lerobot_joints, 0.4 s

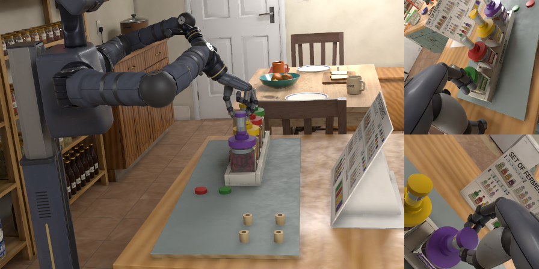R joints 93 44 -84 113 61 -82 66, 550 -138 235, 1 -2 -100, 100 8 1, 29, tips 15 24 124, 24 68 125, 6 68 125, -10 43 56, -22 42 51. L joints 105 81 -87 108 115 -70 -32, 466 333 284, 7 0 -100, -53 85 -3, 50, tips 15 -14 124, 23 -79 126, 7 -79 125, -10 -41 66, -21 -40 59. Torso joints 672. Base. Camera 399 -1856 669, 2 96 -28, 100 -4 -8
{"right_j1.pos": 93.4, "right_j2.pos": 44.0, "right_j3.pos": -83.6, "right_j4.pos": 113.4, "right_j5.pos": 61.3, "right_j6.pos": -82.0, "right_j7.pos": 65.5, "right_grip.pos": 30, "right_thumb_x.pos": 14.6, "right_thumb_y.pos": 24.1, "right_thumb_z.pos": 124.3, "right_index_x.pos": 24.1, "right_index_y.pos": 68.3, "right_index_z.pos": 125.2, "right_middle_x.pos": 6.3, "right_middle_y.pos": 68.5, "right_middle_z.pos": 125.1, "right_ring_x.pos": -10.2, "right_ring_y.pos": 42.6, "right_ring_z.pos": 56.2, "right_little_x.pos": -21.8, "right_little_y.pos": 42.2, "right_little_z.pos": 50.9, "left_j1.pos": 104.6, "left_j2.pos": 81.5, "left_j3.pos": -87.4, "left_j4.pos": 107.9, "left_j5.pos": 114.5, "left_j6.pos": -70.2, "left_j7.pos": -32.2, "left_grip.pos": 52, "left_thumb_x.pos": 15.1, "left_thumb_y.pos": -14.2, "left_thumb_z.pos": 124.3, "left_index_x.pos": 23.4, "left_index_y.pos": -79.3, "left_index_z.pos": 125.5, "left_middle_x.pos": 6.6, "left_middle_y.pos": -79.4, "left_middle_z.pos": 125.2, "left_ring_x.pos": -10.0, "left_ring_y.pos": -40.5, "left_ring_z.pos": 66.1, "left_little_x.pos": -21.1, "left_little_y.pos": -39.6, "left_little_z.pos": 59.0, "t1.pos": 672.3, "forward.pos": 0.0, "left.pos": 0.0, "turn_left.pos": 0.0}

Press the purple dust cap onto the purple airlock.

{"right_j1.pos": 93.5, "right_j2.pos": 44.0, "right_j3.pos": -83.5, "right_j4.pos": 113.3, "right_j5.pos": 61.6, "right_j6.pos": -82.1, "right_j7.pos": 65.3, "right_grip.pos": 18, "right_thumb_x.pos": 14.5, "right_thumb_y.pos": 23.0, "right_thumb_z.pos": 124.4, "right_index_x.pos": 24.2, "right_index_y.pos": 69.3, "right_index_z.pos": 125.2, "right_middle_x.pos": 6.3, "right_middle_y.pos": 69.6, "right_middle_z.pos": 125.2, "right_ring_x.pos": -10.3, "right_ring_y.pos": 42.9, "right_ring_z.pos": 56.1, "right_little_x.pos": -21.3, "right_little_y.pos": 41.7, "right_little_z.pos": 51.2, "left_j1.pos": 103.8, "left_j2.pos": 80.0, "left_j3.pos": -86.9, "left_j4.pos": 113.9, "left_j5.pos": 111.6, "left_j6.pos": -67.1, "left_j7.pos": -25.0, "left_grip.pos": 52, "left_thumb_x.pos": 15.3, "left_thumb_y.pos": -13.5, "left_thumb_z.pos": 124.3, "left_index_x.pos": 23.3, "left_index_y.pos": -79.2, "left_index_z.pos": 125.5, "left_middle_x.pos": 6.6, "left_middle_y.pos": -79.4, "left_middle_z.pos": 125.2, "left_ring_x.pos": -10.1, "left_ring_y.pos": -40.5, "left_ring_z.pos": 66.3, "left_little_x.pos": -20.8, "left_little_y.pos": -39.6, "left_little_z.pos": 59.0, "t1.pos": 672.4, "forward.pos": 0.0, "left.pos": 0.0, "turn_left.pos": 0.0}
